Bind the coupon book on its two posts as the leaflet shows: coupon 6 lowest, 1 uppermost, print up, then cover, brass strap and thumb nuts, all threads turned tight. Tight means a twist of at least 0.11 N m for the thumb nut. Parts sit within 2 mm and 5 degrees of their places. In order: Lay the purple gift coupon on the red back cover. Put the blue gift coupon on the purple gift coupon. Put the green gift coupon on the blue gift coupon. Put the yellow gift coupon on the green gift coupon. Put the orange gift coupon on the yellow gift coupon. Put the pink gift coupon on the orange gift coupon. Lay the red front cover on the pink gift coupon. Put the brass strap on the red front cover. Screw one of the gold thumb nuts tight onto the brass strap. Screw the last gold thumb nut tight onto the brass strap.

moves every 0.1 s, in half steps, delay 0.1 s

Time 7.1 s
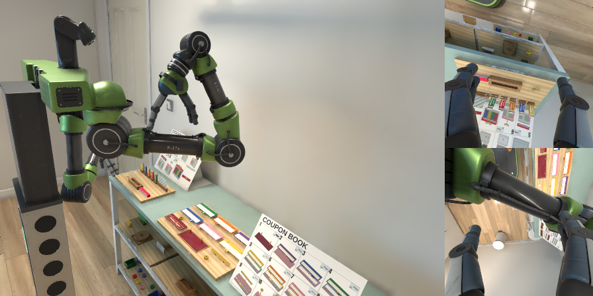C520 R466562466500600500580500560126t500425646i512574647m488574647e510586480 L353687638519598511428506569126t500575645i512426647m488426647e350669541

B498448470
B499455474
B499464479
B500476486
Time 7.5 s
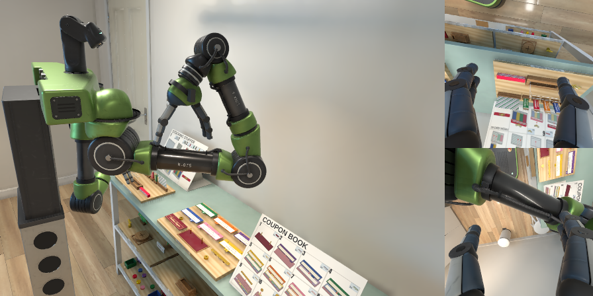C520 R476562438500600500585500552126t500425646i512574647m488574647e520586449 L378687619520598510435506575126t500575645i512426647m488426647e367669524

B500489493
R493496510
hold
hold
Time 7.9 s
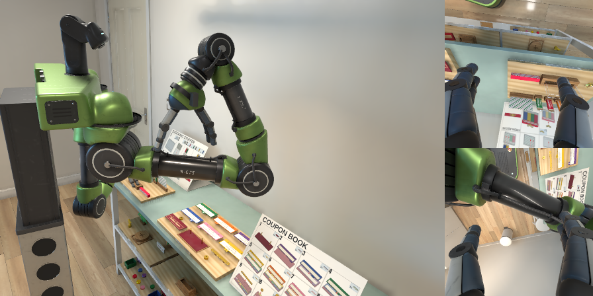C520 R478562430500600500587500550126t500425646i512574647m488574647e523586441 L385687613520598509437506577126t500575645i512426647m488426647e372669519

hold
hold
hold
hold
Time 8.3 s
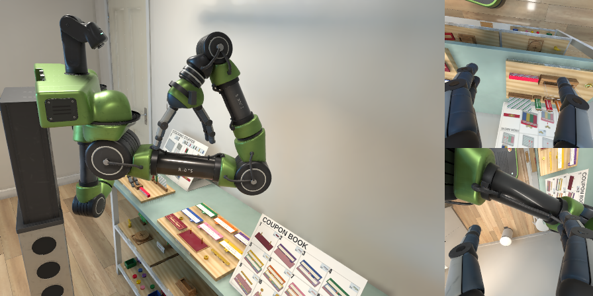C520 R477561431500600500587500550126t500425646i512574647m488574647e523586440 L385687614520598509437506577126t500575645i512426647m488426647e371669519

hold
hold
hold
hold
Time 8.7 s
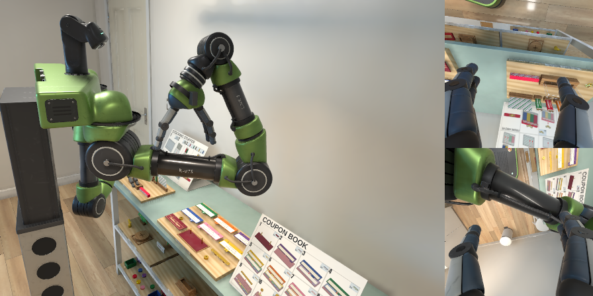C520 R478562430500600500587500550126t500425646i512574647m488574647e523586440 L385687614520598509437506577126t500575645i512426647m488426647e372669519

hold
E505502
E526511
E557524
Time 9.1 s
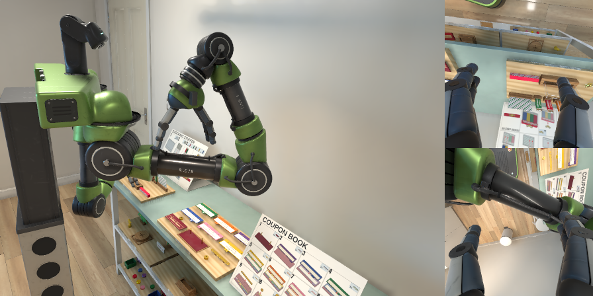C520 R477562430500600500587500550126t500425646i512574647m488574647e523586440 L385687614520598509437506577126t500575645i512426647m488426647e372669519

E585536
E596540
E586536
E557524
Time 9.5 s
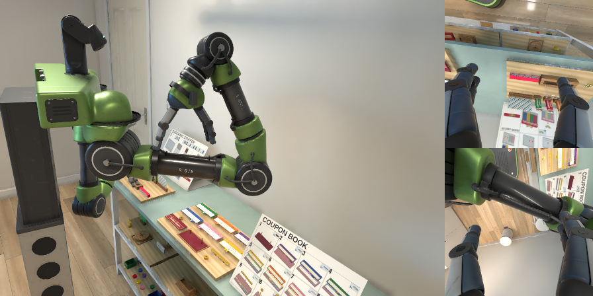C520 R477561431500600500587500550126t500425646i512574647m488574647e523586440 L385687614520598509437506577126t500575645i512426647m488426647e372669519

hold
hold
hold
hold
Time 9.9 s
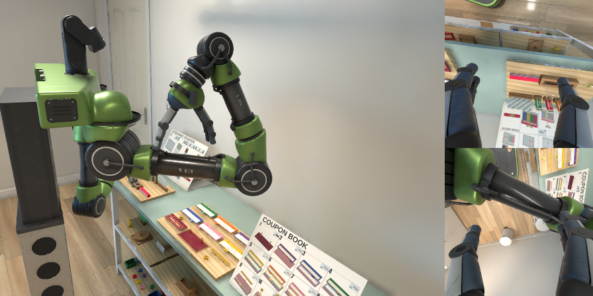C520 R477562431500600500587500550126t500425646i512574647m488574647e523586440 L385687614520598509437506577126t500575645i512426647m488426647e372669519

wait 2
L513500499500506500500
L532500499499516502500
L566500498499532504500
L595500493498544506500
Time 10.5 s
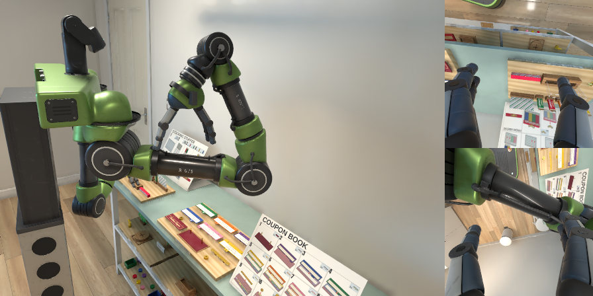C520 R477561431500600500587500550126t500425646i512574647m488574647e523586440 L387687614520598508439506579126t500575645i512426647m488426647e371669519

L622502484500556507500
L636502474500564507500
L644504462500568507500
L646504452500568507500
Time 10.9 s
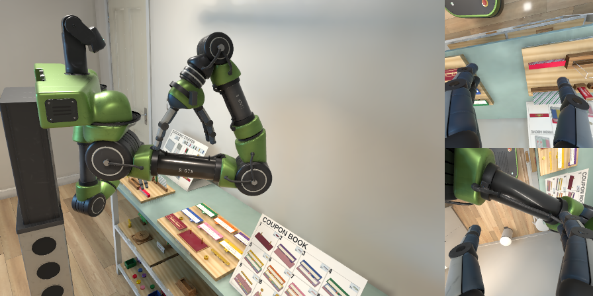C520 R477561431500600500587500550126t500425646i512574647m488574647e523586440 L406687612517599502465504593126t500575645i512426647m488426647e369669524

L645506439500568507500
L641506430503570507500
L636508419503568507500
L630510410503568507500
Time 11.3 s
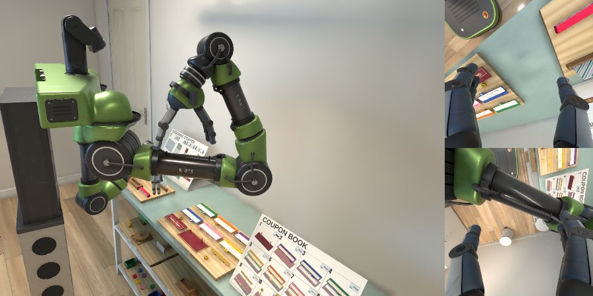C520 R477561431500600500587500550126t500425646i512574647m488574647e523586440 L430689602511599497503503600126t500575645i512426647m488426647e370670529

L621510402503566507500
L614510395504564505500
L606512388505564503500
L600514383505562503500
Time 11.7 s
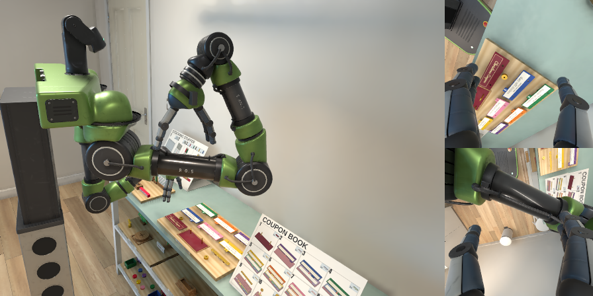C520 R477562431500600500587500550126t500425646i512574647m488574647e523586440 L451690586504600497541501591126t500575645i512426647m488426647e373670533

L587512385505558503500
L574512390505552503500
L553510411503540502500
L534506436502530501500
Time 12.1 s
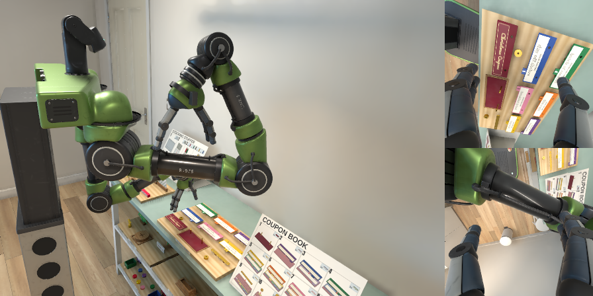C520 R478562430500600500587500550126t500425646i512574647m488574647e523586440 L467693567501600500569500572126t500575645i512426647m488426647e377670534

L517504463
L506502483498508499500
L501500496
hold
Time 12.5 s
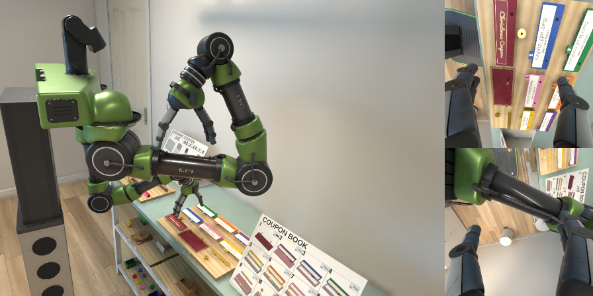C520 R478562430500600500587500550126t500425646i512574647m488574647e523586440 L471694559500600501578500563126t500575645i512426647m488426647e378670534

hold
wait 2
L494498501
hold
hold
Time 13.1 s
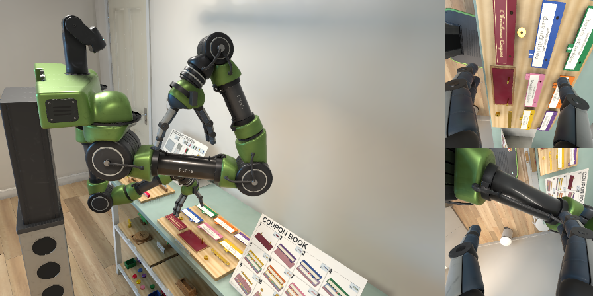C520 R478562430500600500587500550126t500425646i512574647m488574647e523586440 L472694559500600500578500562126t500575645i512426647m488426647e378670534

hold
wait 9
L515500495t500496500i500504500m500504500
L535502487t500488500i500512500m500512500
L564506475t500488500i500512500m500512500
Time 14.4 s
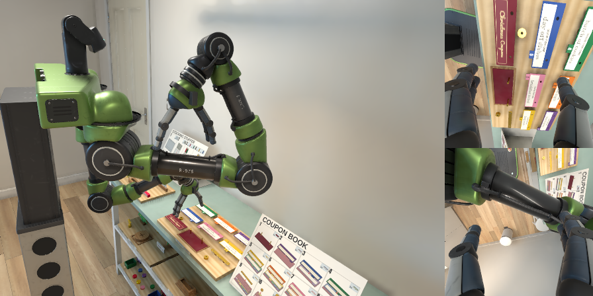C520 R477562430500600500587500550126t500425646i512574647m488574647e523586440 L472694559500600500578500562126t500574646i512427647m488427647e379670534

L589510465t500489500i500511500m500511500
L612514456t500489500i500511500m500511500
L625516450t500489500i500511500m500511500
L630518446t500489500i500511500m500511500
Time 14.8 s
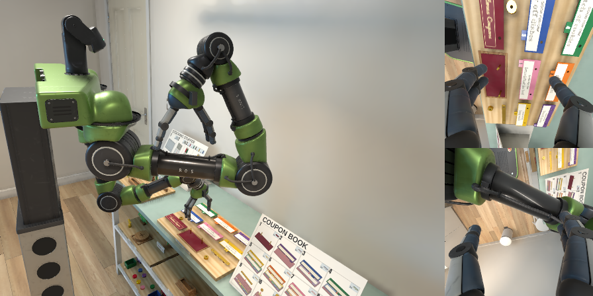C520 R477562430500600500587500550126t500425646i512574647m488574647e523586440 L485695554500600500578500562100t500559646i512442647m488442647e391668535

L632520447t500489499i500511498m500511498
L632522447t500489495i500511494m500511494
L632524447t500489489i500512488m500512488
L631528449t500489488i500509490m500509490
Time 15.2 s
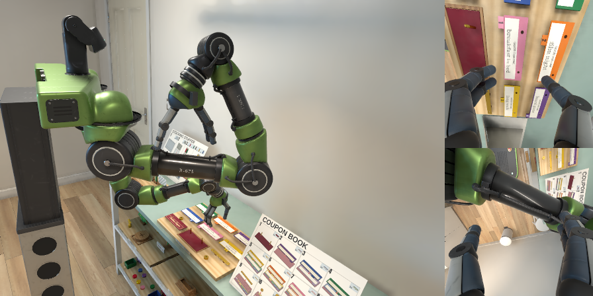C520 R478562430500600500587500550126t500425646i512574647m488574647e523586440 L508699545499600500578501563071t500545644i512457645m488457645e410663534

L630532451t500493499i500504500m500504500
L619538453t500498497i500502497m500502497
L605542459t500497499i500502499m500502499
L575542470t500488494i500509496m500509496
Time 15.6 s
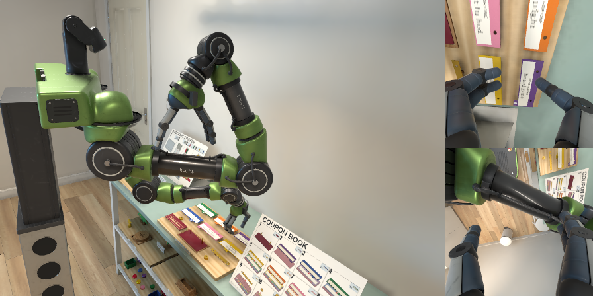C520 R478562430500600500587500550126t500425646i512574647m488574647e523586440 L530705536499600500578501563053t500535637i512465638m488465638e431651530

L546538480t500500496i500500496m500500496
L520526491t500499499i500501499m500501499
Lt500505498i500497497m500497497
Lt500502498
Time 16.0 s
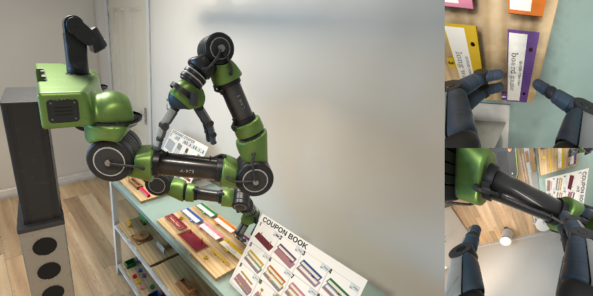C520 R478562430500600500587500550126t500425646i512574647m488574647e523586440 L541712532499600500578501563044t500531632i512469633m488469633e442641528

hold
hold
hold
L496508502
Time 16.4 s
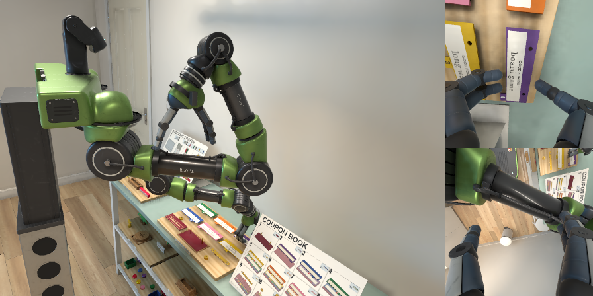C520 R477562430500600500587500550126t500425646i512574647m488574647e523586440 L541712532500600500578500562048t500533630i512468631m488468631e442640528

L496516502500498500500
L496520502
L496518502
L494516501
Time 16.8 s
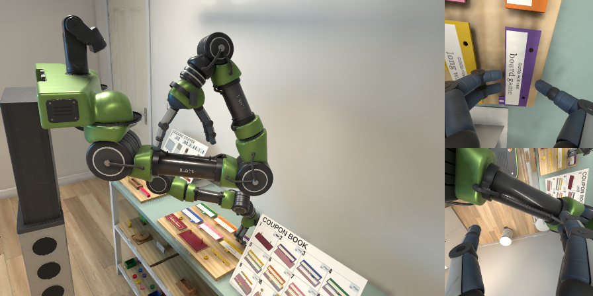C520 R478562430500600500587500550126t500425646i512574647m488574647e523586440 L541715532500600500578500563048t500533630i512468631m488468631e443640528

L494510501
hold
L497500501
hold
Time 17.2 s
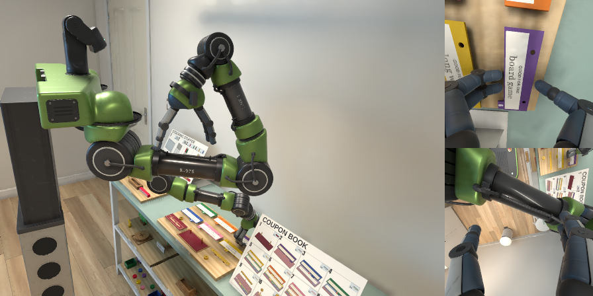C520 R478562430500600500587500550126t500425646i512574647m488574647e523586440 L541717532500600500578500563048t500533630i512468631m488468631e443639528

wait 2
Lt500496500i500505500m500505500
hold
Lt500495500
Lt500494500i500505500m500505500
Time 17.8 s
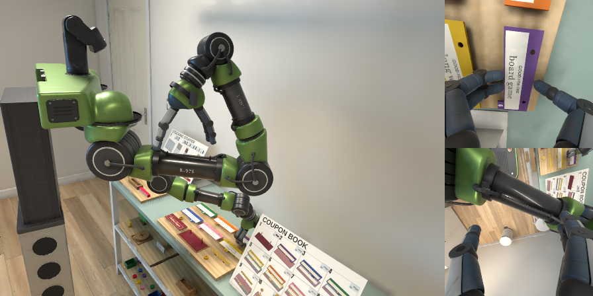C520 R478562430500600500587500550126t500425646i512574647m488574647e523586440 L541717532500600500578500563042t500530630i512471631m488471631e444639528

Lt500499500i500505500m500502500
Lt500499499i500502499m500502499
Lt500497498i500502499m500502499
hold
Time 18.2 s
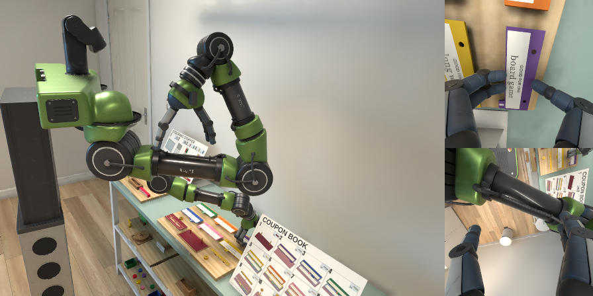C520 R477562430500600500587500550126t500425646i512574647m488574647e523586440 L541717532500600500578500563037t500527630i512474631m488474631e444639528

L497496501t500496499i500503499m500503499
L497490501
L494478501t500497499
L490460501t500496499i500503499m500503499
L466450502
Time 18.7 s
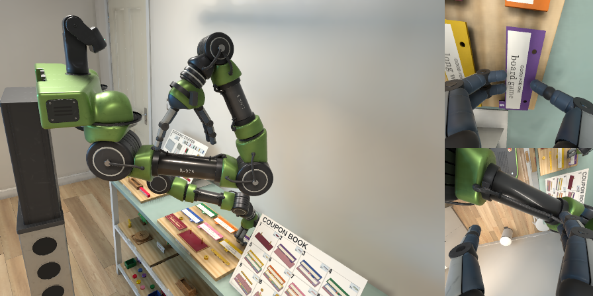C520 R478562430500600500587500550126t500425646i512574647m488574647e523586440 L541716532500600500578500563034t500526629i512474631m488474630e443639528

L431446500
L395454501
L366468501
L351482501500500500500
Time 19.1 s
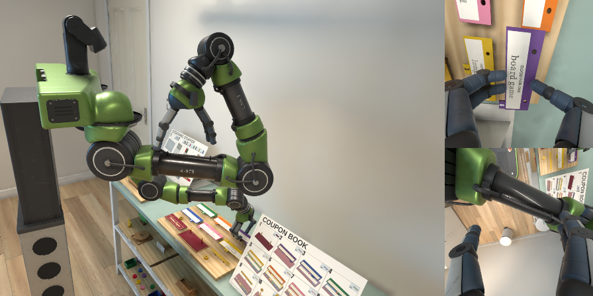C520 R478562430500600500587500550126t500425646i512574647m488574647e523586440 L532708532500600500577500563034t500526629i512474631m488474630e432650528

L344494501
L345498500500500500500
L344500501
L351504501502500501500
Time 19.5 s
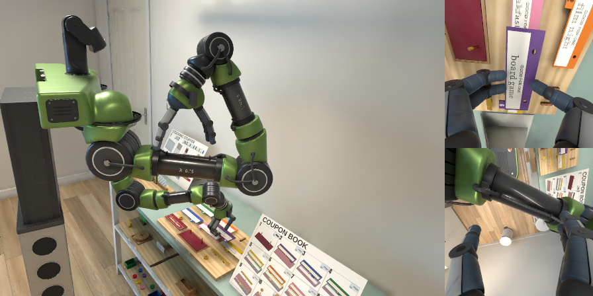C520 R477562430500600500587500550126t500425646i512574647m488574647e523586440 L508705532501600500577499563034t500526629i512474631m488474630e408664530

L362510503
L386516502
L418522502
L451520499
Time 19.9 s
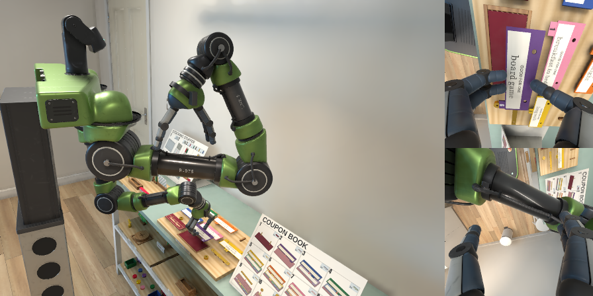C520 R477562430500600500587500550126t500425646i512574647m488574647e523586440 L485707533501600501577498563034t500526629i512474631m488474630e386669532

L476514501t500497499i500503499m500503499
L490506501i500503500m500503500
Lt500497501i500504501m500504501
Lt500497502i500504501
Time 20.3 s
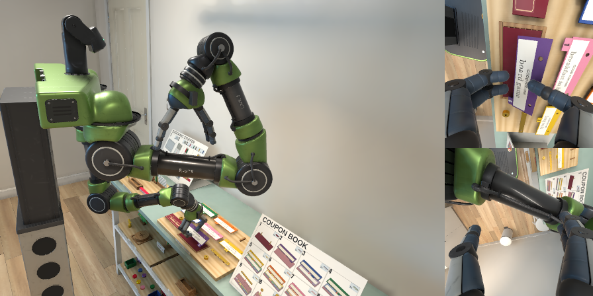C520 R478562430500600500587500550126t500425646i512574647m488574647e523586440 L479710533501600501578499563026t500521628i512478629m488478629e380670533

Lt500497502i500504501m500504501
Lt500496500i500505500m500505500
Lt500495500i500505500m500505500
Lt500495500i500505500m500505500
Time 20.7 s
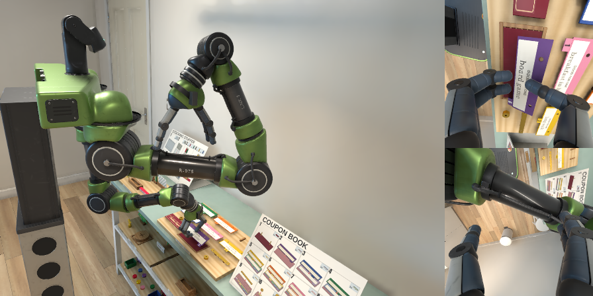C520 R477562430500600500587500550126t500425646i512574647m488574647e523586440 L479710533501600501577499563018t500517629i512483631m488482631e380670533

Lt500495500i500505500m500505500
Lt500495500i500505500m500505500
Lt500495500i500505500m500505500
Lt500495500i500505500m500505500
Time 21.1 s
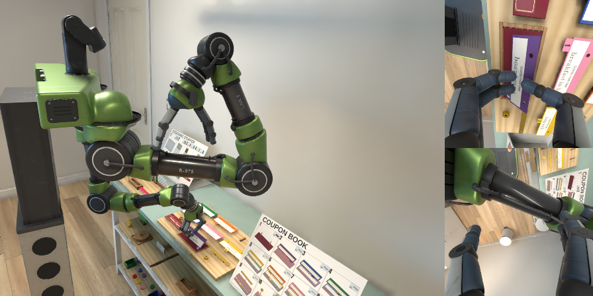C520 R478562430500600500587500550126t500425646i512574647m488574647e523586440 L479710533501600501577499563006t500511629i512489631m488488630e380670533

Lt500495500i500505500m500505500
L497498501501500498500t500510500i500492500m500492500
L497494501503500495500t500519500i500482500m500482500
L496492499505500492500t500523500i500478500m500477500
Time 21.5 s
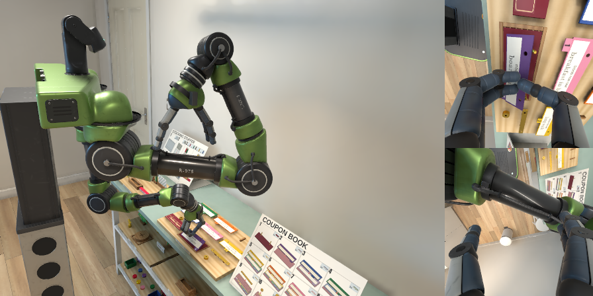C520 R478562430500600500587500550126t500425646i512574647m488574647e523586440 L479710533501600501577499563000t500508629i512492631m488492631e380670533

L495490497509498487500t500518500i500482500m500482500
L494492494510498480500t500510500m500490500
L493492493514498478500
L489496491515498477500
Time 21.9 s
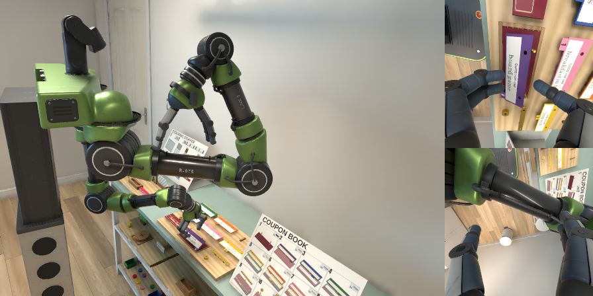C520 R478562430500600500587500550126t500425646i512574647m488574647e523586440 L478708532506600505577492563043t500531630i512471631m488470631e377670533

L490496489516498475500
L490500489517498473500
L490502489517498473500
L491504492516498475500
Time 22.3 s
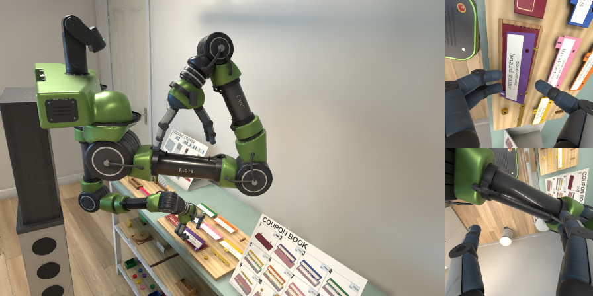C520 R477562430500600500587500550126t500425646i512574647m488574647e523586440 L478708531521597515573474563048t500533630i512468631m488468631e370670535

L490506493514498478500
L493506496512500482500
L495506497510500485500
L497504498508500488500
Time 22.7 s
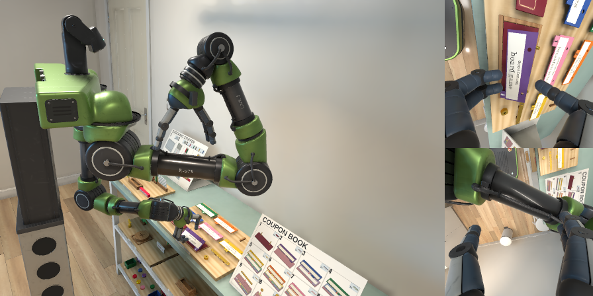C520 R477562430500600500587500550126t500425646i512574647m488574647e523586440 L477708530533592523569460561048t500533630i512468631m488468631e365669537

hold
hold
hold
hold
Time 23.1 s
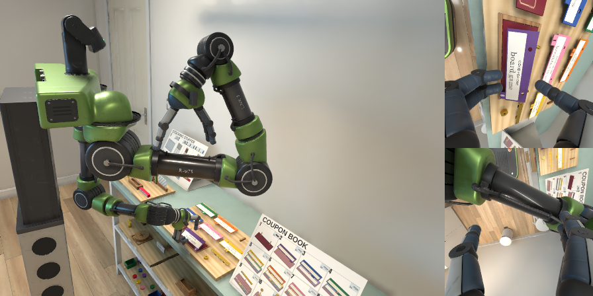C520 R478562430500600500587500550126t500425646i512574647m488574647e523586440 L477709529538588527566454559048t500533630i512468631m488468631e364669538

L502504497502500497500t500499500i500501500m500501500
L505508492503502495500t500496498i500503499m500503499
L509510489507502493500t500498499i500501499m500501499
L509510489507504493500t500500501i500501500m500501500
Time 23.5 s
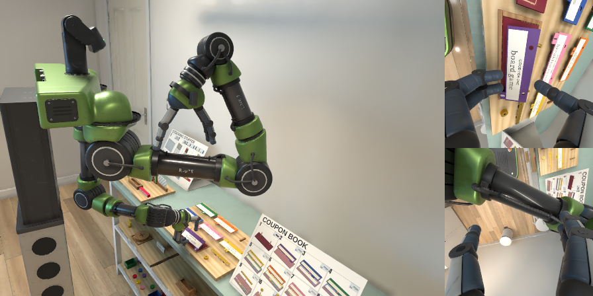C520 R478562430500600500587500550126t500425646i512574647m488574647e523586440 L478710529540587528565452558044t500531629i512469630m488470630e364669538

L509512494504502493500t500501501
L508514498
L508514503
L506512506
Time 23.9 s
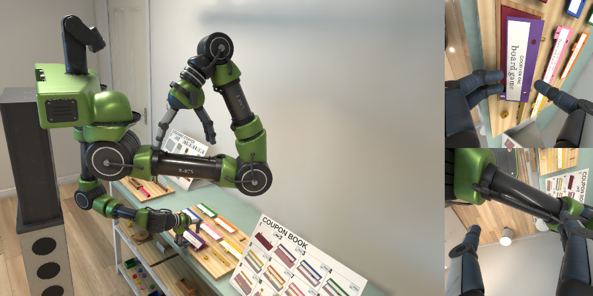C520 R478562430500600500587500550126t500425646i512574647m488574647e523586440 L479712528543585530564448556045t500532630i512470631m488470630e366669538

L504510505
hold
L499504502
hold
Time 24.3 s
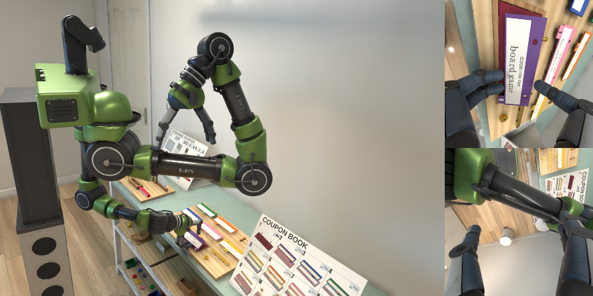C520 R478562430500600500587500550126t500425646i512574647m488574647e523586440 L480714528543585530564448556045t500532630i512470631m488470631e366670537

hold
Lt500495500i500505500m500505500
hold
Lt500495500i500505500m500505500
Lt500495500i500505500m500505500
Lt500495500i500500501m500499500
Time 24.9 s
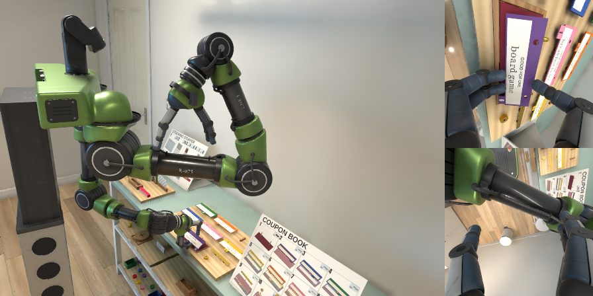C520 R478562430500600500587500550126t500425646i512574647m488574647e523586440 L480714528543585529564448556037t500527630i512474630m488474631e366670537

Lt500498500i500499500m500499500
Lt500498499i500502499m500502499
Lt500497498i500505498m500505499
L499496502
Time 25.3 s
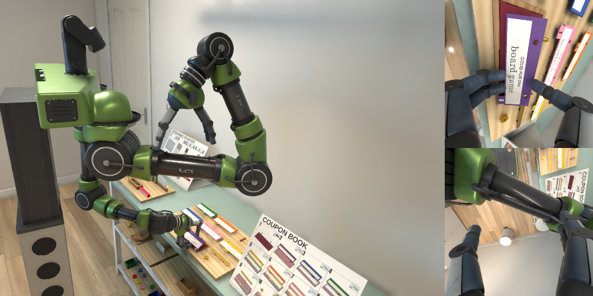C520 R477562430500600500587500550126t500425646i512574647m488574647e523586440 L480714528543585530564448556034t500525630i512474631m488473631e366670537

L499490502t500496498
L499480502
L497466501
L498460503493500510500
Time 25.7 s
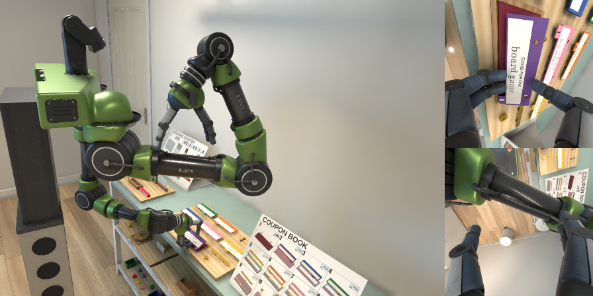C520 R478562430500600500587500550126t500425646i512574647m488574647e523586440 L481713528543585530564448556034t500526630i512474631m488474631e366670537

L501462510480500530500
L504476512467502548500
L506492513459504559500
L506504509461504556500
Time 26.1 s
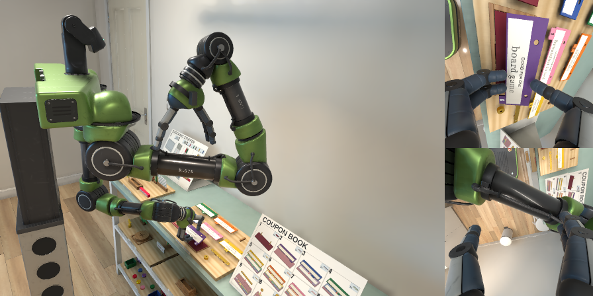C520 R477561430500600500587500550126t500425646i512574647m488574647e523586440 L480708529531593522570463561034t500526630i512475631m488474631e370670535

L504508505469504544500
L501508503480502530500
hold
hold
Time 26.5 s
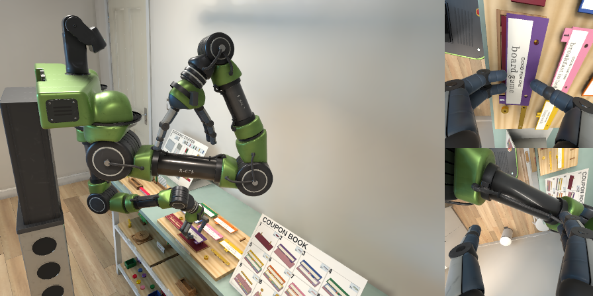C520 R478562430500600500587500550126t500425646i512574647m488574647e523586440 L481709530504600503578495563034t500526630i512475631m488474631e381670532

hold
hold
hold
hold
